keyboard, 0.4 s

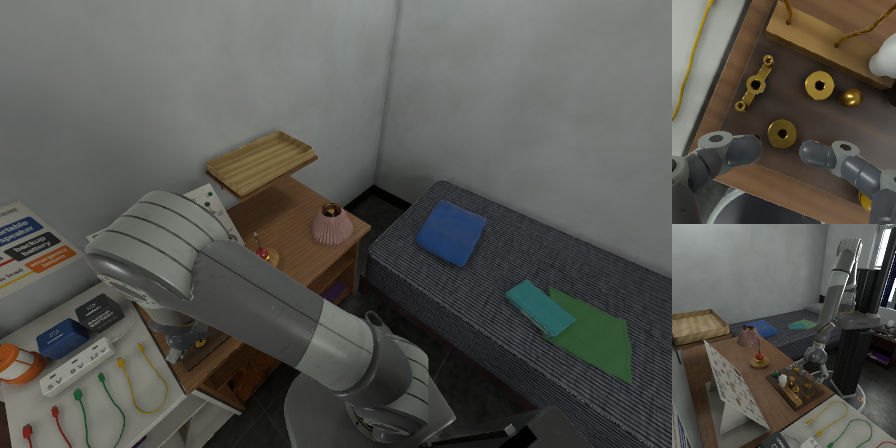R -447 821 286, -29 94 15, 37 -4 93, 31, tips 0 -31 157, 30 122 159, 0 23 157, -30 122 159. Base. Camera 1650, 0 73 69, 100 0 0

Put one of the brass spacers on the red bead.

> f36 z10 middle 0 1 1
